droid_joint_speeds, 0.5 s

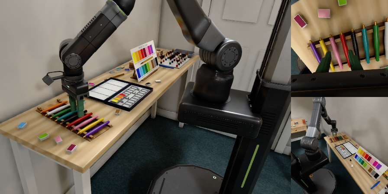R joints -37 54 82 -1 44 -25, 525 270 74, 0 -1 -100, 89 -46 0, 41. Torso joints 480. Base. Camera 98 857 497, 24 -86 -45, -95 -31 7

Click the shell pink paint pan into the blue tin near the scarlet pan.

[-0.21, 0.27, -0.48, 0.01, 0.19, 0.40, 0.63, 0.000, 0.000, 0.000, 0.000]
